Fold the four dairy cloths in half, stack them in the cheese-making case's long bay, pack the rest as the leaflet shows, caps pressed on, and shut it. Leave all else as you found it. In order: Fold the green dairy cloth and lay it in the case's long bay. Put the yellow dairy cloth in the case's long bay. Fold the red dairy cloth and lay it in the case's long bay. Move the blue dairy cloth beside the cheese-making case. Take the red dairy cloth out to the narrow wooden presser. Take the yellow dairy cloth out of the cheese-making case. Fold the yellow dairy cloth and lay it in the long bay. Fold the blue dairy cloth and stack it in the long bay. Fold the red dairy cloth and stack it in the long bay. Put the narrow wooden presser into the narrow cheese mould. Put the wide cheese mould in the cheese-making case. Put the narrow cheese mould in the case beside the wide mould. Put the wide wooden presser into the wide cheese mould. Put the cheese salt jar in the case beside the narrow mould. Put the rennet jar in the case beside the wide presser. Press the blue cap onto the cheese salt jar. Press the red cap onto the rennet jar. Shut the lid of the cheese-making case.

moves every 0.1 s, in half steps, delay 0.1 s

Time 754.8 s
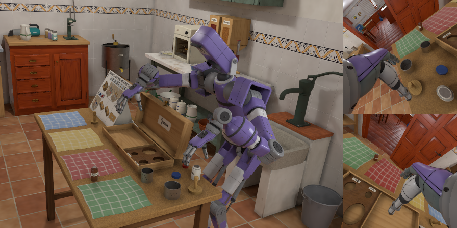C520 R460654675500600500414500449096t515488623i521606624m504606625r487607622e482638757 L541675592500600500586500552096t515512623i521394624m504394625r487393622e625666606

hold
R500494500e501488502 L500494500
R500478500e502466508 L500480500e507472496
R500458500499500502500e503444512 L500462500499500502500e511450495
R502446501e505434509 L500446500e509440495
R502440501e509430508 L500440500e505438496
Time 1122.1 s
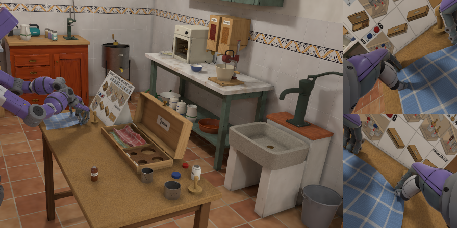C520 R378711760499600500588501548000t517534624i521546624m504547625r487547621e335673677 L357711800500600500411500455044t514485625i521425626m504428626r488428621e262675799

Lt502472494i500514497m500508498
Lt503465490i499518496m501509497
Lt503474492i499514497m501508498r500504500
Lt501493499i500507499m500506500r500506500
Lt499506504i500501501m500503501r500507500
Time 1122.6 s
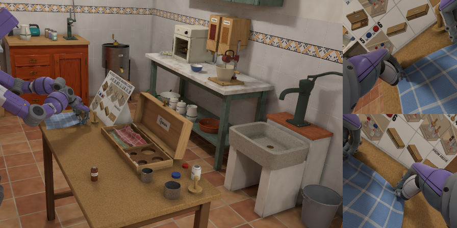C520 R378711760499600500588501548000t517534624i521546624m504547625r487547621e335673677 L357712800499600500411499455000t517454617i520440622m505439622r487433621e262675799

Lt499509504i500500501r500506500
Lt499508503m500501501r500505500
Lt499507502i500499501r500504500
Lt499514503i501489502m500489502r500490500
Lt499515502i501484502m500484501r501490500
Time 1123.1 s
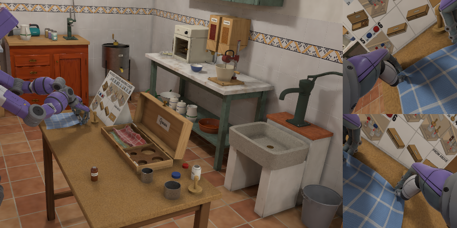C520 R378711760499600500588501548000t517534624i521546624m504547625r487547621e335673677 L357712800499600500411500455008t515464622i520441624m504441624r487442621e262675799

Lt500514502i501482502r501491500
Lt500512502i501486502m499488501r500494500
R502502501500500500500 L502502501500500500500t500510501i501489501
hold
R500502500 Lm500503500r500499500
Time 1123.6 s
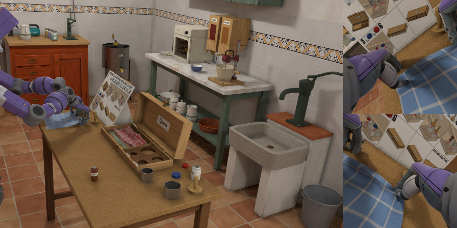C520 R378711761499600500588501548000t517534624i521546624m504547625r487547621e335672677 L357711800500600500411500455041t515479624i522424626m503423625r487429622e262675799

R499502498 Li500498501m501505500
Lt501503501i499500501m501506500
Lt501502501i499502500
Rt502532486 Lt501500501i499503500m500502500
L498504501t501499500i499505499
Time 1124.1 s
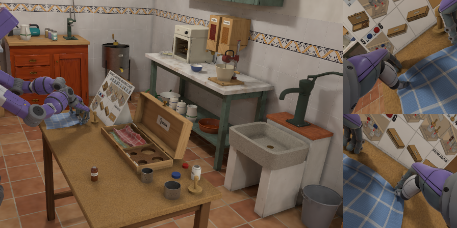C520 R378711760499600500588501548000t517534624i521546624m504547625r487547621e335673677 L358711800500600500411500455042t515482625i521422626m504428625r487428622e262675799

Lt501498500i500505500
Li500504500
Lt500498500
Lt500497500i500502499
Li500502499
Lt500496499i500502499
L500504500t500496499
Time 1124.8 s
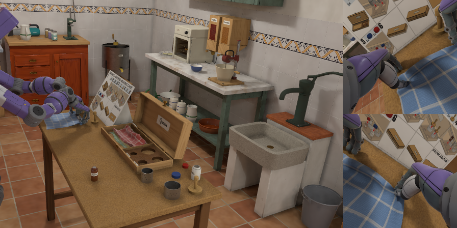C520 R378711760499600500588501548000t517534624i521547624m504547625r487547621e335673677 L357711800499600500411500455037t515481625i521429625m504429625r487428622e262675799

Lt500496499
Lt500495500
hold
Li500499501
L500506500t501495499
L500508500t501495499
L498510501t501494499
hold
L498510501499500502500
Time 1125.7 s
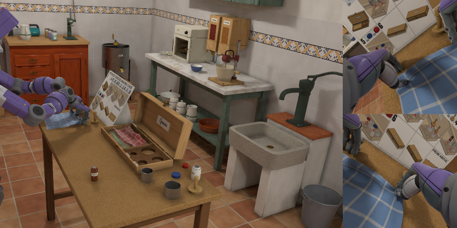C520 R378711760499600500588501548000t517534624i521547625m504544624r487547621e335673677 L357711799500600500411500455034t515477624i521429626m504429625r487428622e261675799

Li500500499
L500510500t500498499
hold
Lt500498500m500501500r500501500
Lt500497500i500503500m500505500r500505500
Lt500497501i500503501
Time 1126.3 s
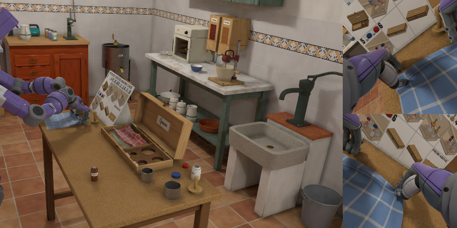C520 R378711760499600500588501548000t517534624i521547625m504544624r487547621e335673677 L357711799499600500411499455032t515476624i521428625m504429625r487428622e262675799

Lr500505500
Lt500496500i500504500m500505500r500505500
Lt500495500i500506500m500505500r500505500
Lt500494500m500505500r500505500
Lt500496500i500507500m500505500r500505500
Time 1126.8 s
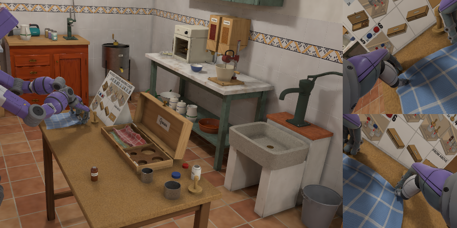C520 R378711760499600500588501548000t517534624i521547625m504544624r487547621e335673677 L357711799499600500411499455027t515475625i521430626m504435625r487436622e262675799

Lt500499499i500509499m500505500r500505500
Lt500499499i500510499m500505500r500505500
Li500510499m500505500r500505500
Li500511499m500505500r500505500
Li500512498m500505500r500505500
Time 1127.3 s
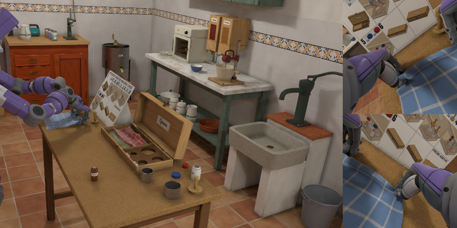C520 R378711760499600500588501548000t517534624i521547624m504544624r487547621e335673677 L358711800500600500411500455020t515473624i521434627m504443625r487444622e262675799

Li500513498m500505500r500505500
Li500514498m500505500r500506500
Li500513498m500505500
Li500514497m500505500
Lt500496500i499512497m500501500
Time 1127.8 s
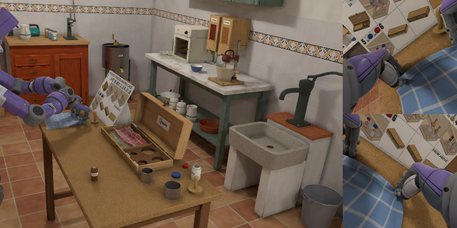C520 R378711760499600500588501548000t517534624i521547624m504544624r487547621e335673677 L358711800501600500411500455014t515473624i522439628m504450626r487452622e262675799

Lt501483496i498516495m500504498
Lt503471490i498517492m501507495
Lt504467486i498518491m501510495
Li499517491
hold
